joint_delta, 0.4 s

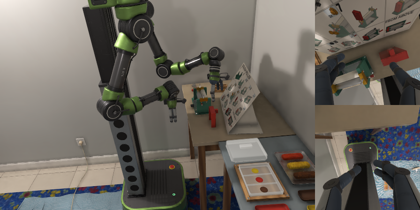R joints -33 -37 128 33 -72 118, 203 -79 874, -1 -4 -100, 0 -100 4, 28, tips 0 -24 146, 12 22 147, -12 22 147. L joints -24 12 102 35 -111 95, 480 1 969, 13 8 -99, -50 -85 -14, 104, tips 0 61 145, 12 -60 147, -12 -60 147. Torso joints 709. Base. Camera 205 -1260 1659, -6 86 -50, 99 0 -12

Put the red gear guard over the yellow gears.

R500500500500500500501t500500500i500500500m500500500 L497628227615572808501t500501500i500500500m500500500 B500500500
